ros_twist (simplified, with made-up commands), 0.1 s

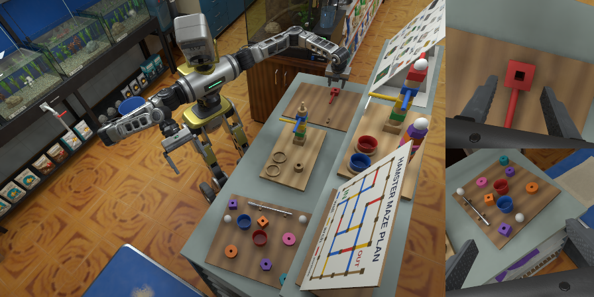R 434 -320 245, 77 0 -64, 0 -100 0, 110. L 361 565 76, -12 23 -97, 89 45 0, 54. Base. Camera 1071 -462 1010, -60 27 -75, 55 82 -16

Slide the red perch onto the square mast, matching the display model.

right_twist: {linear: {x: 0.000, y: 0.000, z: 0.000}, angular: {x: 0.00, y: 0.00, z: 0.00}}
right_gripper: {position: 0.110}
left_twist: {linear: {x: -0.006, y: 0.022, z: -0.102}, angular: {x: 0.00, y: 0.00, z: 0.00}}
left_gripper: {position: 0.054}
cmd_vel: {linear: {x: 0.000, y: 0.000}, angular: {z: 0.00}}
